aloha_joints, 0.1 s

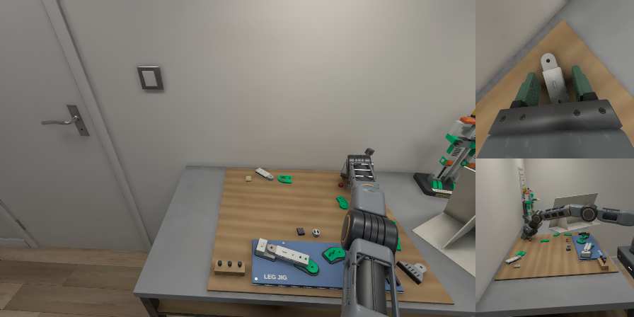R joints 19 72 28 -12 41 -161, 773 -277 31, 54 -34 -77, -53 -85 0, 56. Torso joints 356. Base. Camera 28 173 622, 82 6 -57, 7 -100 0
[0.336, 1.262, 0.494, -0.216, 0.713, -2.807, 0.60, 0.356, 0.000, 0.000, 0.000]

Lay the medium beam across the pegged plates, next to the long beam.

[0.336, 1.262, 0.494, -0.216, 0.713, -2.806, 0.17, 0.356, 0.000, 0.000, 0.000]
